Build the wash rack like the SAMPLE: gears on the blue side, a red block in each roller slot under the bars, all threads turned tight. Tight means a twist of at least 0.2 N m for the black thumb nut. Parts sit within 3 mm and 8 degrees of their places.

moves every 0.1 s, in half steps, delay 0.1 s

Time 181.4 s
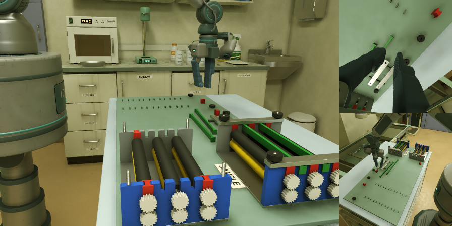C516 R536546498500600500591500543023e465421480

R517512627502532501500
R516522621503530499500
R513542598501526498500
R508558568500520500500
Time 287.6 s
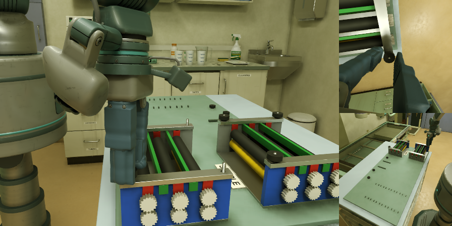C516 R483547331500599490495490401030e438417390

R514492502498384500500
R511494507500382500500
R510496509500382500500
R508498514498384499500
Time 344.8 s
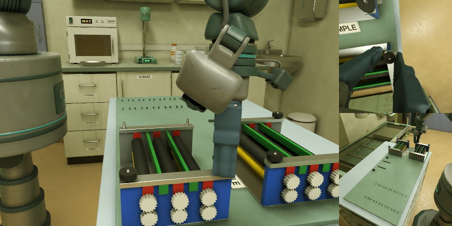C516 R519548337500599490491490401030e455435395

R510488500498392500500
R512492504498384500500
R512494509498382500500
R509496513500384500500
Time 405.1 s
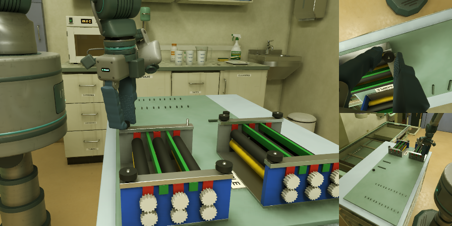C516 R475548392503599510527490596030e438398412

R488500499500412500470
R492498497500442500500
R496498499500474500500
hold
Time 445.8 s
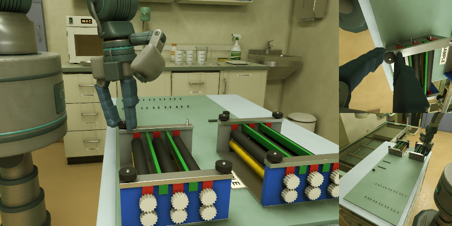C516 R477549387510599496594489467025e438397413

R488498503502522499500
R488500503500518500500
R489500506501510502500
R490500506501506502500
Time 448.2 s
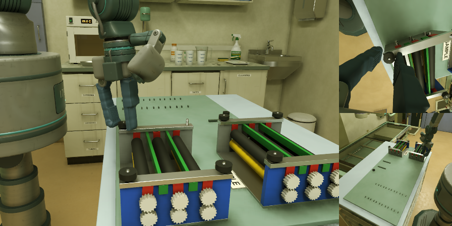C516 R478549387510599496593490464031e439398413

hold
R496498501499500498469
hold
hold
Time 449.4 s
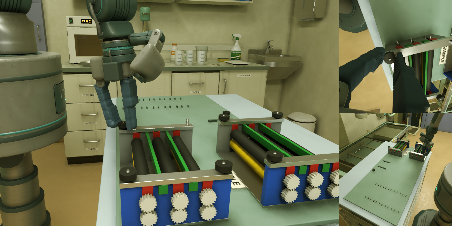C516 R477549387511599496594489468025e438397413

R488498503501522502500
R488498504501516502500
R489498504502510499500
R490498503502508499500
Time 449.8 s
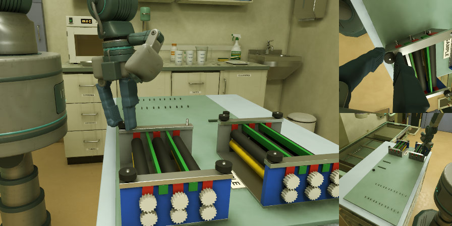C516 R477549387510599495589489457025e438397414

R489498504501508502500
hold
R489500505501506502500
hold
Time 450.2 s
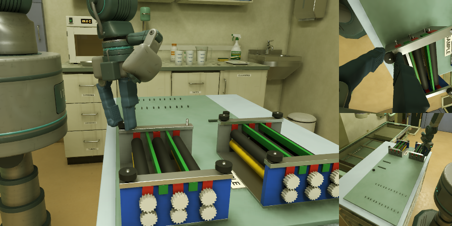C516 R477549387510599495587489453025e438397413

hold
hold
hold
R495498503501500502510
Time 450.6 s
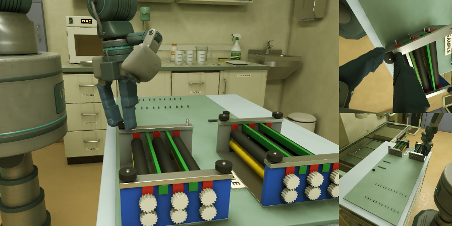C516 R477549387510599495587489451024e438397413

R500498500501500502506
hold
R500498500
hold
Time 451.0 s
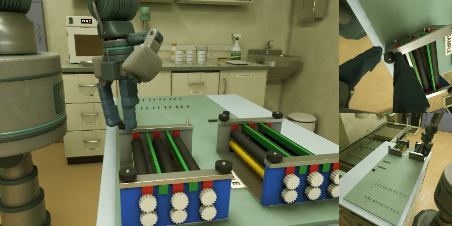C516 R477549387509599495587489452031e438398413

hold
hold
hold
R499496503499480498500
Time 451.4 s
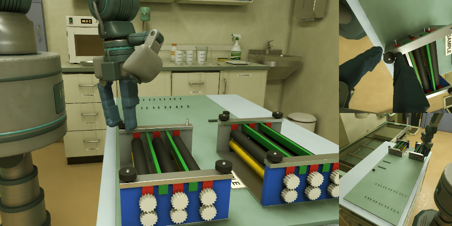C516 R477549387509599495587490451031e439398413

R502496506499462498500
R500498504500470500500
R497498504
hold
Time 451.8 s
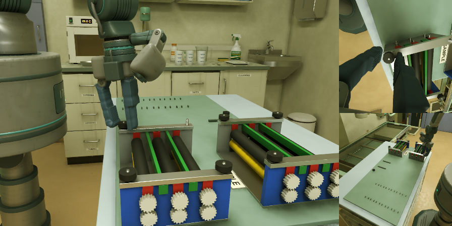C516 R478549387510599497594489468031e438398413

R496496502500500500469
hold
R498498501
hold
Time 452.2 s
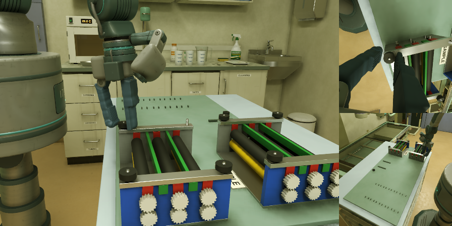C516 R477549387510599497594490469025e438398413

hold
hold
hold
hold
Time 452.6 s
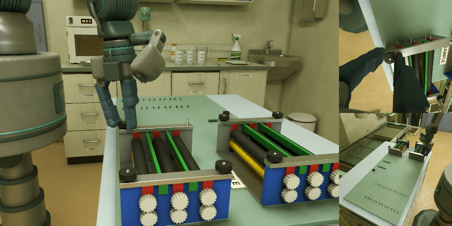C516 R477549387510599497594490469025e438398413

hold
hold
hold
hold
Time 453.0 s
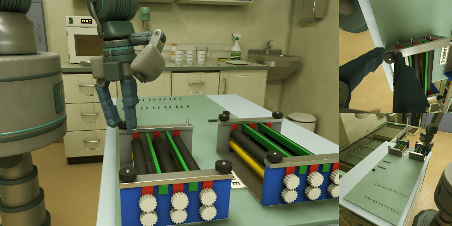C516 R477549387510599497594490469025e438398413

hold
hold
hold
hold
hold
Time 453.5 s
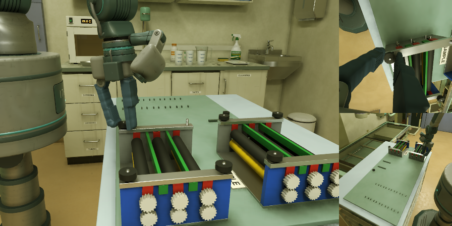C516 R477549387510599497594490469025e438398413

hold
hold
hold
hold
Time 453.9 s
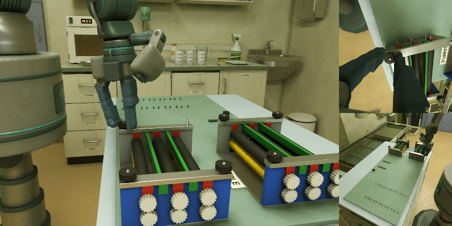C516 R477549387510599497594490469025e438398413

hold
hold
hold
hold
hold
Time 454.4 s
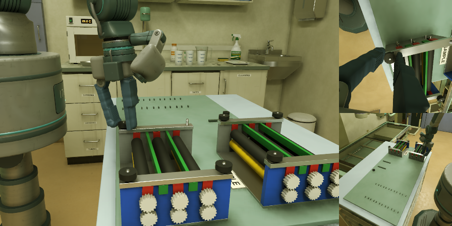C516 R477549387510599497594490469025e438398413

hold
hold
hold
hold
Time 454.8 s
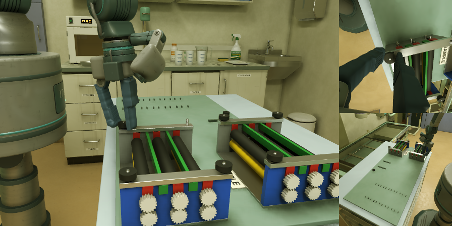C516 R477549387510599497594490469025e438398413

hold
hold
hold
hold
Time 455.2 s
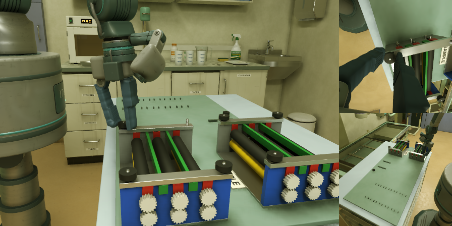C516 R477549387510599497594490469025e438398413

hold
hold
hold
hold
hold
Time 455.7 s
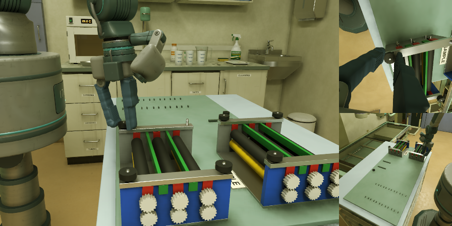C516 R477549387510599497594490469025e438398413

hold
hold
hold
hold
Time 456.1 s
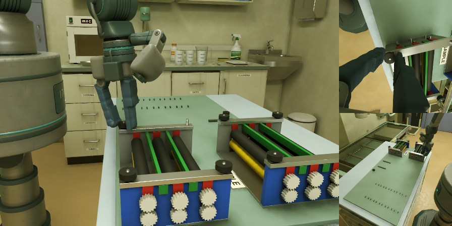C516 R477549387510599497594490469025e438398413

hold
hold
hold
hold
hold
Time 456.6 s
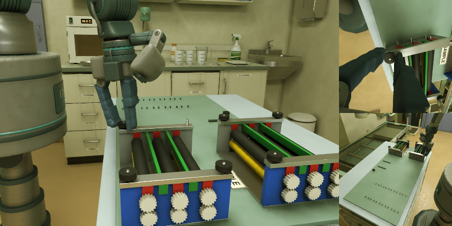C516 R477549387510599497594490469025e438398413

hold
hold
hold
hold
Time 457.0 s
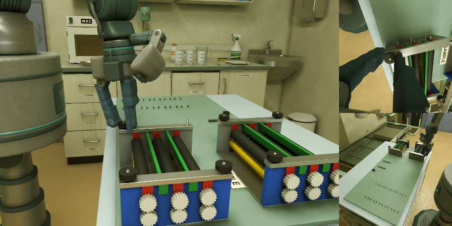C516 R477549387510599497594490469025e438398413

hold
hold
hold
hold
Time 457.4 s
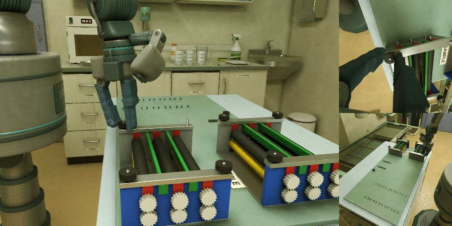C516 R477549387510599497594490469025e438398413

hold
hold
hold
hold
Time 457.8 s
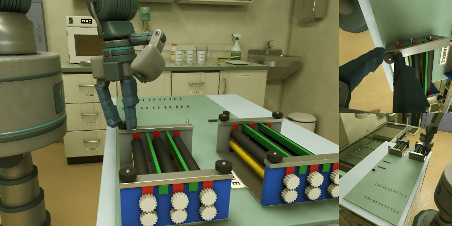C516 R477549387510599497594490469025e438398413

hold
hold
hold
hold
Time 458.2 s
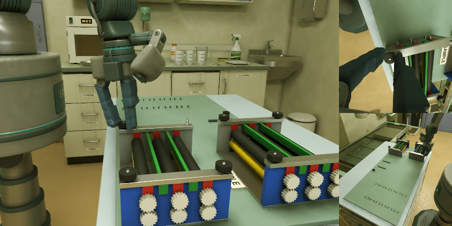C516 R477549387510599497594490469025e438398413

hold
hold
hold
hold
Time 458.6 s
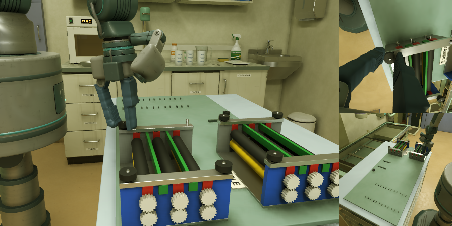C516 R477549387510599497594490469025e438398413

hold
hold
hold
hold
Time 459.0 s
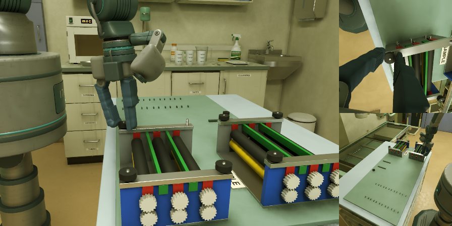C516 R477549387510599497594490469025e438398413

hold
hold
hold
hold
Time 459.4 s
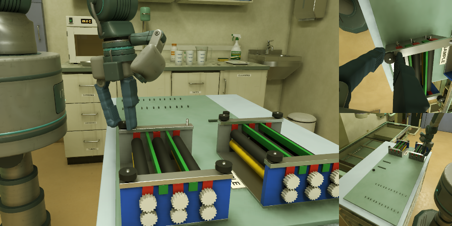C516 R477549387510599497594490469025e438398413

hold
hold
hold
hold
hold
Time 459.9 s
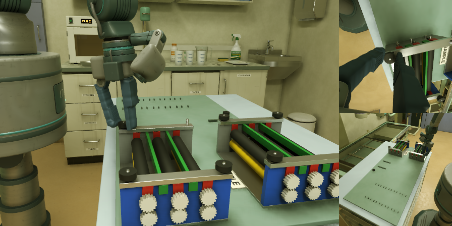C516 R477549387510599497594490469025e438398413

R494498502
R489498504499502498500
R486498503499506498500
R486500503500510500500
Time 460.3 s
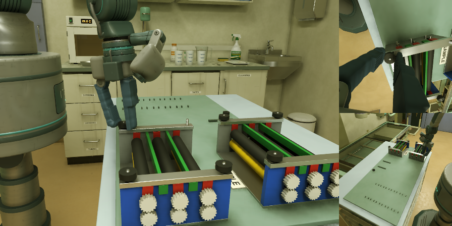C516 R477549387511599496594489468024e438397413

R486500504501514502500
R487500506501516502500
hold
hold
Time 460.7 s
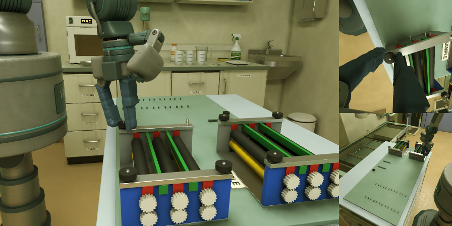C516 R477549387510599495591489461025e438397413

R487500505
hold
hold
R487500505501506502500
R487500505501510502500
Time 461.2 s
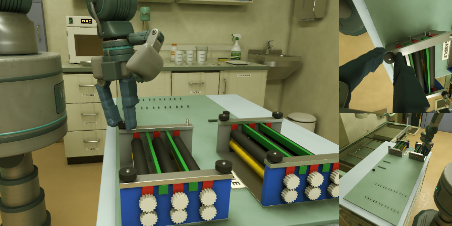C516 R477549387510599495591489460025e438397413

R487500505501510502500
hold
hold
hold
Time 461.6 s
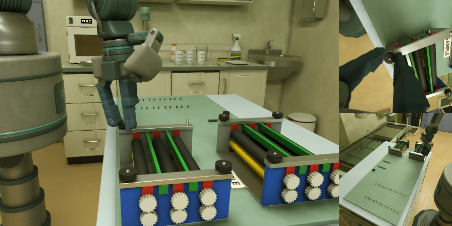C516 R477549387510599495589489456025e438397414

R495500503501502502510
R500498500501500502506
hold
R500498500
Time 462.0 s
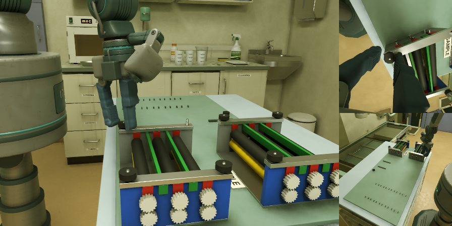C516 R477548387510599495589489456031e438397413

hold
hold
hold
hold
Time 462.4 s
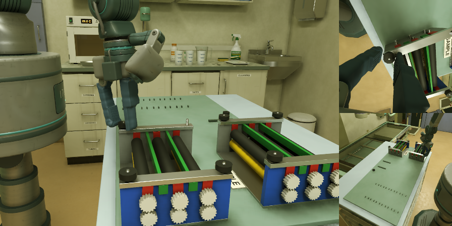C516 R477549387509599495589490456031e439398413

hold
hold
hold
hold
hold
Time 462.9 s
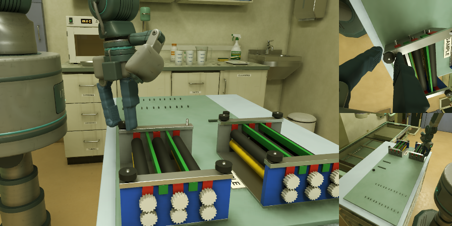C516 R477549387509599495589490456031e439398413

hold
R500494500
R500490500
R500480500
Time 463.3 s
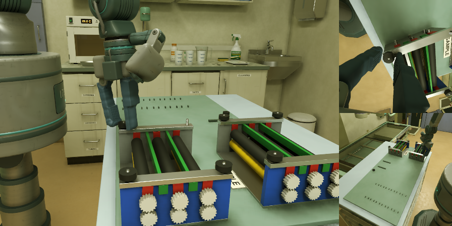C516 R478548387509599495589490456031e438397414

R500470504
R515458526500488500500
R532454551500470500503
R553472578500446500500
